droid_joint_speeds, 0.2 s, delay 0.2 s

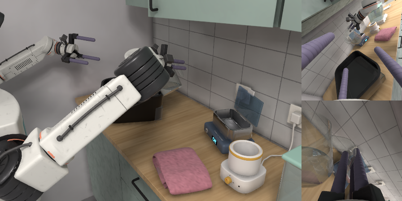R joints 125 15 63 90 26 71 -21, 815 25 327, 96 0 -29, 28 15 95, 17. L joints 144 102 59 112 -17 -59 121, 555 368 359, 58 -81 -11, -77 -51 -39, 116. Torso joints 722. Camera 37 -822 693, 53 74 -42, 81 -59 -3

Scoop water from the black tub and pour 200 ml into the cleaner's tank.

[0.17, 0.08, -0.27, 0.06, 0.00, 0.42, 0.04, 0.94, 0.00, 0.00, 0.00, 0.00, 0.00, 0.00, 0.00, 0.00, 0.000]
